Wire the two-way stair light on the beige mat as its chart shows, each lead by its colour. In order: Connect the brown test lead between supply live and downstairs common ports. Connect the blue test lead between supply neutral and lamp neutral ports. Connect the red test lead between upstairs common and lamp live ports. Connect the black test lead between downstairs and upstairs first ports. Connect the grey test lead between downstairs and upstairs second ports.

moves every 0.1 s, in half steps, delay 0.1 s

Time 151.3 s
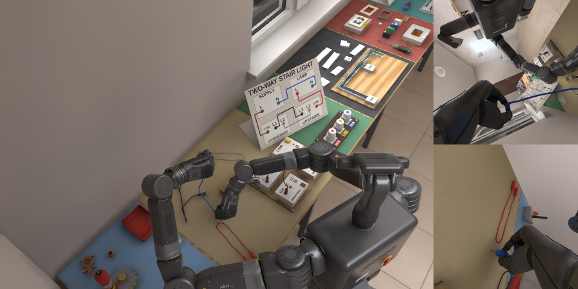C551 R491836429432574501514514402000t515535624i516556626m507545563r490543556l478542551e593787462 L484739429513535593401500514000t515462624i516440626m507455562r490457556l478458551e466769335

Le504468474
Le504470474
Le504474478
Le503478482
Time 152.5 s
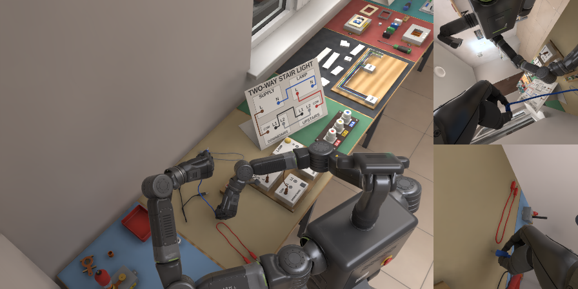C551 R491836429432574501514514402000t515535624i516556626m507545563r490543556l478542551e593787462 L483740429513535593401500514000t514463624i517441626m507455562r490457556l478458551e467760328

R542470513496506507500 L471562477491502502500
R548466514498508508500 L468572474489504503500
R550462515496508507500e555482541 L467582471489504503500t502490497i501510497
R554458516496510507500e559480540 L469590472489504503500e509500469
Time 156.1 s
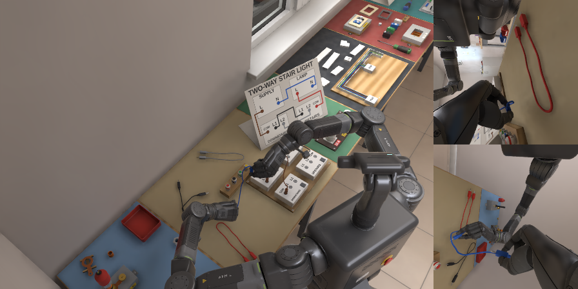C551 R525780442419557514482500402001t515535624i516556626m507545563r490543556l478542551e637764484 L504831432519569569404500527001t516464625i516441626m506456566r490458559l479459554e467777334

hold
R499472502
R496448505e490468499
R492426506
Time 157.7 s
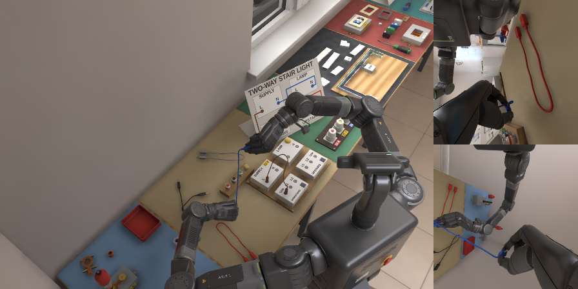C551 R520748445419557514483500402001t516534625i516556626m507545563r490543556l478542551e629748482 L504831432519569570404500527001t516464625i516441626m506457567r490458560l479459554e467777334

hold
hold
hold
hold
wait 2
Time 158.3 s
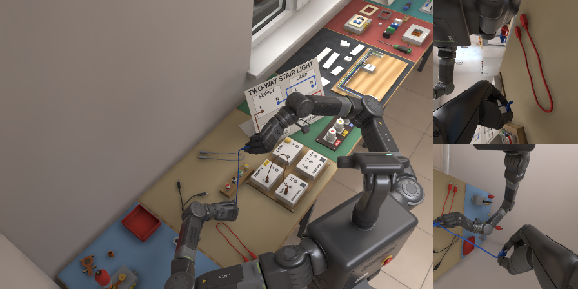C551 R520748445419557514482500402001t517534625i516556626m507545563r490543556l478542551e629748482 L504831432519569569404500527001t516464625i516441626m506457567r490458560l479459554e467777334

hold
hold
hold
hold
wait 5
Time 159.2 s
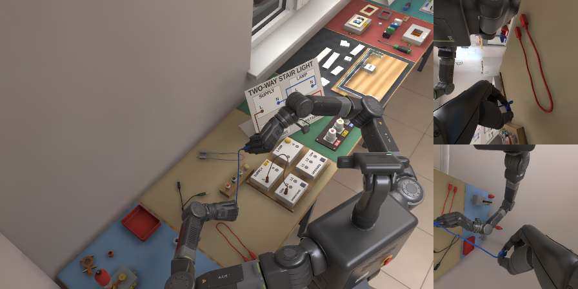C551 R520748445419557514482500402001t517534625i516556626m507545563r490543556l478542551e629748482 L504831432519569569404500527001t516464625i516441626m506457567r490458560l479459554e467777334

hold
R502506499 L502506501t499495498m500500501l501500501
R502516499 L502514501t499497499i500503499m500500502r500501501
R502522499 L502518499t499504499i500497499m500500505r500500502l500500502
R504518501 L502514499t499510500i499492499m500500505r500500502
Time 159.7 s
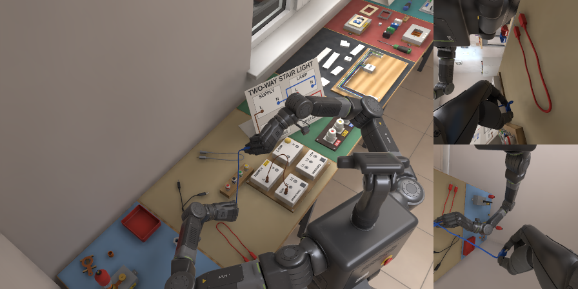C551 R520750445419557514483500402001t517534625i516556626m507545563r490543556l478542551e630749483 L504832432519569570404500527000t515464624i516441626m506457568r490458560l479459555e467778334

R504510499 L502508499t500510500i500491500m500500505r500500502l500501502
L502500499i499492500r500500502l500500502
L502488494i499497500r500500502l500500502
R502496499 L500476487498500501500t500501500r500500502l500500502
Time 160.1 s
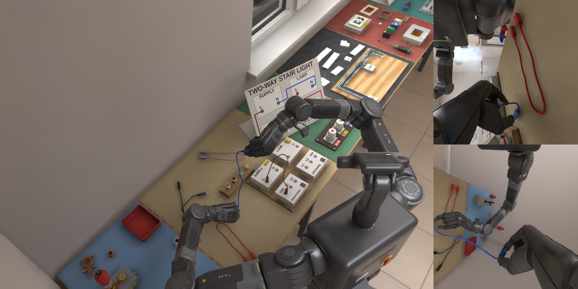C551 R520753445419557514483500402001t516534625i516556626m507545563r490543556l478542551e630750483 L504835432519569569404500527014t515474624i515432625m506457574r490459563l479460557e467779335

R501488498t500518494 L497462480496500501500
R499478496 L495456475496500501500r500501501
R496466493 L495454474496500501500r500501501l500501501
R494458492e486468492 L495454474495500503500
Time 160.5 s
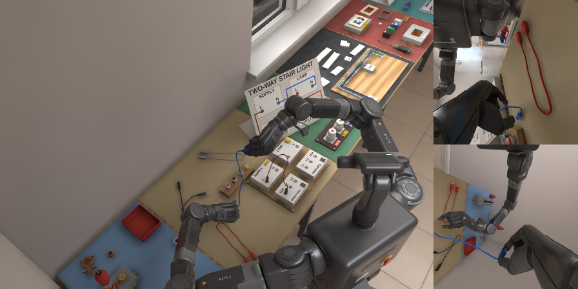C551 R520751445419557514482500402001t516534625i516556626m507545563r490543556l478542551e629749483 L503829429519571568404500527015t515475624i515431625m506457574r490459565l478460559e467776331

R492454491e482468490 L497458476
R494456492e483472493 L497466480498500501500r500500501l501500500
R496464493e484478491
R497470495 L501490496
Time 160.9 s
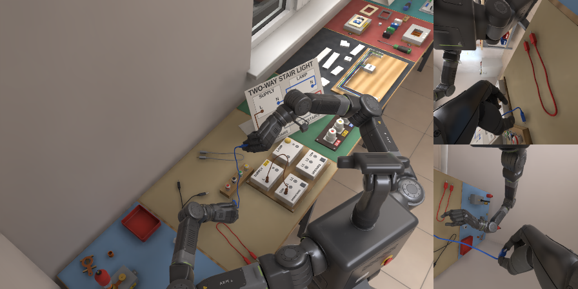C551 R518743443419557514483500402001t516534625i516556626m507545563r490543556l478542551e626744481 L502821424518573566404500526015t515475624i515431625m506457574r490460566l478461560e468772327

R501482498
hold
hold
R502498499
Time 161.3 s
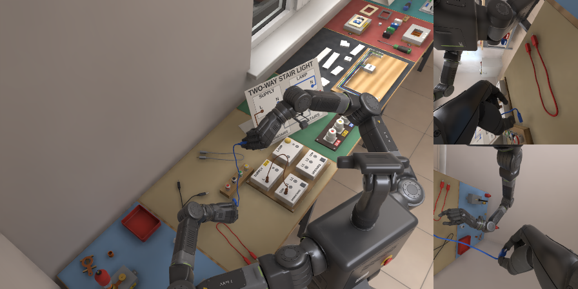C551 R517740443419557514482500402001t516534625i516556626m507545563r490543556l478542551e625742480 L502820424518573566404500526015t515475624i515431625m506457574r490460566l479461560e468771326

hold
hold
hold
hold
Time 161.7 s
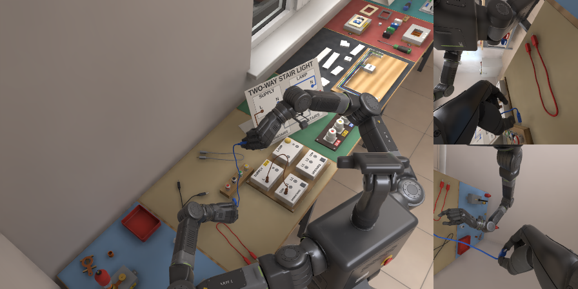C551 R517740443419557514482500402001t516534625i516556626m507545563r490543556l478542551e625742480 L502820424518573566404500526015t515475624i515431625m506457574r490460566l479461560e468771326

R502496501500494500500 L504498499503508509500
R501494502500488500500 L506498500506516521500
R501492502500482500500 L509498498513526535500
R501492504500478500500 L509498498517534542500e496486513
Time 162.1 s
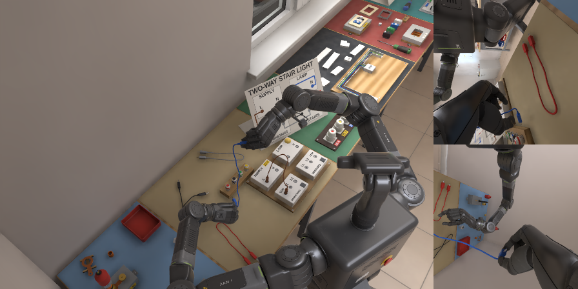C551 R517739443419557511486500401001t516534625i516556626m507545563r490543556l478542551e624743480 L502821424517573567405494531015t515475624i515431625m506457574r490460566l479461560e468771327

R499490504500476500500 L509498498519538549500e497490512
R499490504500476500500 L507500498521540550500e497492510
R499490504500474500500 L507502496521538550500
R497490503500472500500 L507500498521538550500
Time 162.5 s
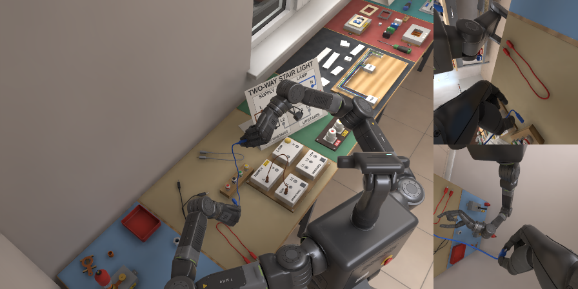C551 R516738443418557499501500400001t515534625i516556626m507545563r490543556l478542551e618745479 L503821424512568572422462549015t515475624i515431625m506457574r490460566l479461560e467770329

R495488503500472500500 L507500498518538551500
R495490503500474500500 L507500498518538551500
R497490503500474500500 L506500500519538549500
R497490503502474501500 L506500500521540550500
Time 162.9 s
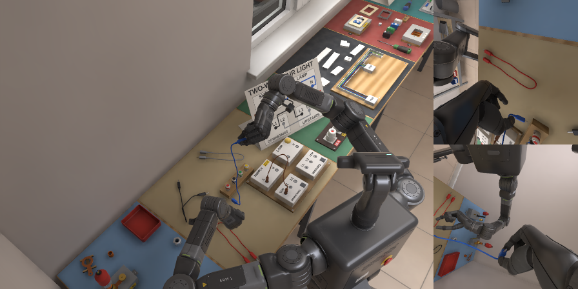C551 R515736444420557484520500402001t515534625i516556626m507545563r490543556l478542551e611746476 L504821424509562578454433559015t515475624i515431625m506457574r490460566l479461560e467769330

R497490503502476501500 L506502502521540550500
R496490501500478500500 L506504502519536549500
R496492501500480500500 L505504506515530540500
R498492501500482500500 L504504507510522528500
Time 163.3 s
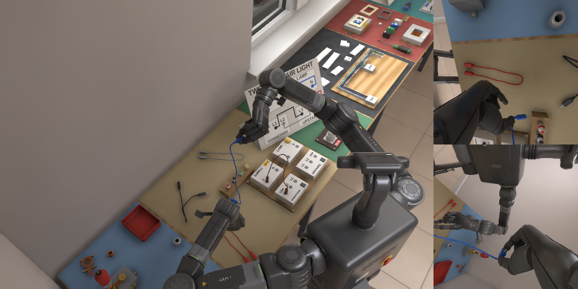C551 R514735444423557471536500407001t515534625i516556626m507545563r490543556l478542551e603745472 L504822424511554583495417555015t515475624i515431625m506457574r490460566l479461560e467770331

L503502505506510516500
R502496501500496500500 L504500501
hold
hold
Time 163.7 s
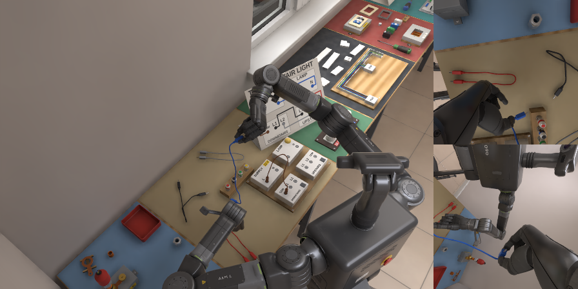C551 R513734444426557464543500410001t515534625i516556626m507545563r490543556l478542551e599743469 L505822425512552585511414550015t515475624i515431625m506457574r490460566l479461560e467771332

hold
hold
hold
hold
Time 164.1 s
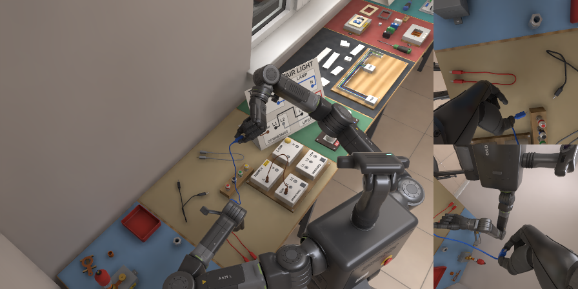C551 R513734444426557464543500410001t515534625i516556626m507545563r490543556l478542551e599743469 L505822425512552585511414551015t515475624i515431625m506457574r490460566l479461560e467771332

hold
hold
hold
hold
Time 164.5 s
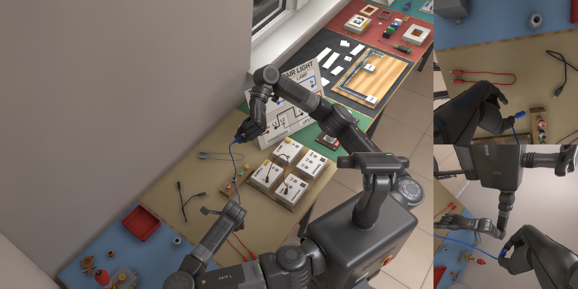C551 R513734444426557465543500410001t515534625i516556626m507545563r490543556l478542551e599743469 L505822425512552585511414551015t515475624i515431625m506457574r490460566l479461560e467771332

hold
hold
hold
L507512519502498492500
L510526538502496486500
